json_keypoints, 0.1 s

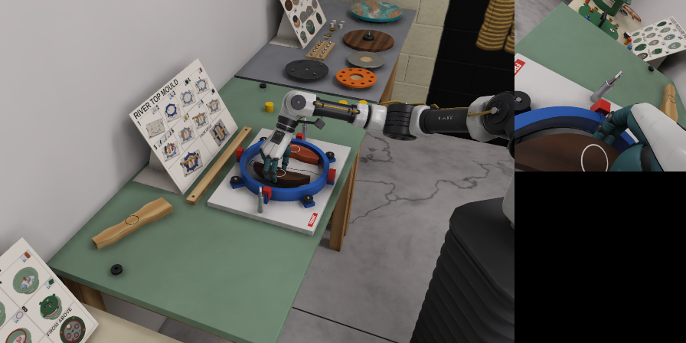R 461 -540 71, 0 0 -100, 75 66 1, 47, tips 15 15 124, 24 75 125, 6 78 125, -10 43 56, -22 42 51. Base. Camera 762 566 970, -16 -77 -61, -98 21 -1
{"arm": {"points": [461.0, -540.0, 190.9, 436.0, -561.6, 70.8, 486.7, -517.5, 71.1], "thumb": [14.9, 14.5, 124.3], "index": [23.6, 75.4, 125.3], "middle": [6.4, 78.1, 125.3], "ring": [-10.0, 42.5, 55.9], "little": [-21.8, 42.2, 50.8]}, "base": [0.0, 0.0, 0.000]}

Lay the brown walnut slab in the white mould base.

{"arm": {"points": [461.4, -540.3, 177.9, 442.1, -557.0, 57.8, 481.2, -522.3, 58.1], "thumb": [16.8, 41.6, 118.2], "index": [22.4, 62.1, 122.6], "middle": [5.5, 63.5, 121.4], "ring": [-10.1, 42.7, 55.8], "little": [-21.1, 41.5, 51.4]}}
